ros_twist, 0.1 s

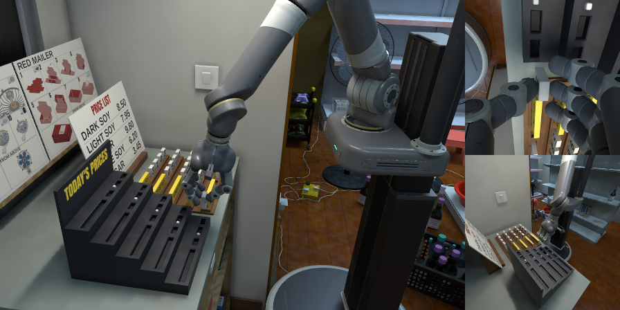R 536 200 959, 17 -14 -97, 97 -12 19, 10, tips 0 -17 175, 30 15 177, 0 16 178, -30 15 177. Base. Camera 478 1088 1541, -1 -89 -46, -100 -1 4

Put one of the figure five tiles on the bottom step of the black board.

twist: {linear: {x: 0.015, y: 0.090, z: -0.054}, angular: {x: -0.08, y: -0.07, z: -0.01}}
gripper: {position: 0.008}
thumb: {thumb_x: 0.000, thumb_y: 0.000, thumb_z: 0.000}
index: {index_x: 0.000, index_y: 0.000, index_z: 0.000}
middle: {middle_x: 0.000, middle_y: 0.000, middle_z: 0.000}
ring: {ring_x: 0.000, ring_y: 0.000, ring_z: 0.000}
cmd_vel: {linear: {x: 0.000, y: 0.000}, angular: {z: 0.00}}
